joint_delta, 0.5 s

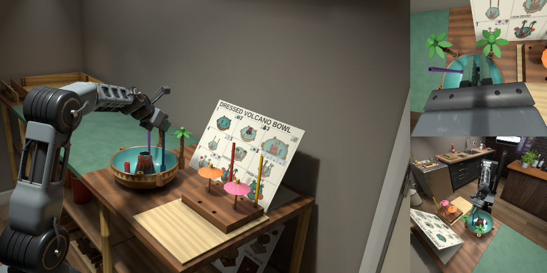R joints -11 13 94 -39 29 -130, 636 49 225, 77 -17 -62, -22 -98 0, 9. Torso joints 406. Base. Camera -345 -635 668, 82 43 -37, 49 -87 6

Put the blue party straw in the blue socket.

R500500502498499502520 B500500500
